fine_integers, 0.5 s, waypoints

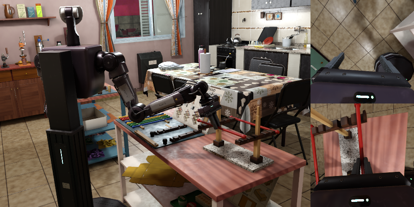R 94 -766 194, -4 -39 -92, -79 57 -21, 11. L 386 461 66, 13 9 -99, 0 -100 -9, 110. Base. Camera -1305 -993 725, 89 35 -27, 35 -93 -5
9426,-76634,19445,12707,-25921,5024,1062,38599,46129,6572,-30488,9,-1922,11000,0,0,0

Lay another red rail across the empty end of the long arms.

9117,-76856,19403,12735,-25999,4951,0,38610,46153,6567,-30498,6,-1919,11000,-3,-1,0
